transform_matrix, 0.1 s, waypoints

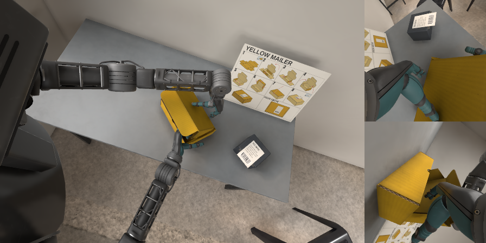R 562 -8 111, 100 7 -7, -6 99 10, 96, tips 16 -12 123, 23 102 126, 6 106 125, -10 40 66. L 641 78 116, -41 29 -86, -70 50 50, 96, tips 15 12 123, 24 -106 124, 6 -107 126, -10 -40 66. Base. Camera 310 -165 913, 25 26 -93, 91 -38 14
right matrix: -0.075 -0.063 0.995 0.562 0.090 0.993 0.070 -0.008 -0.993 0.095 -0.069 0.111; gripper: 0.096; thumb: 0.016 -0.012 0.123; index: 0.023 0.102 0.126; middle: 0.006 0.106 0.125; ring: -0.010 0.040 0.066
left matrix: -0.582 -0.701 -0.411 0.641 -0.813 0.505 0.290 0.078 0.004 0.503 -0.864 0.116; gripper: 0.096; thumb: 0.015 0.012 0.123; index: 0.024 -0.106 0.124; middle: 0.006 -0.107 0.126; ring: -0.010 -0.040 0.066
base: 0.000 0.000 0.000

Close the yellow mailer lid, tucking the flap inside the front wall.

right matrix: -0.082 -0.062 0.995 0.530 0.092 0.993 0.069 -0.017 -0.992 0.097 -0.075 0.115; thumb: 0.016 -0.013 0.123; index: 0.024 0.104 0.125; middle: 0.006 0.106 0.126
left matrix: -0.583 -0.703 -0.408 0.641 -0.813 0.505 0.291 0.079 0.002 0.501 -0.866 0.113; thumb: 0.017 0.007 0.125; index: 0.024 -0.105 0.125; middle: 0.007 -0.106 0.125; ring: -0.010 -0.040 0.065
base: 0.000 0.000 -0.001
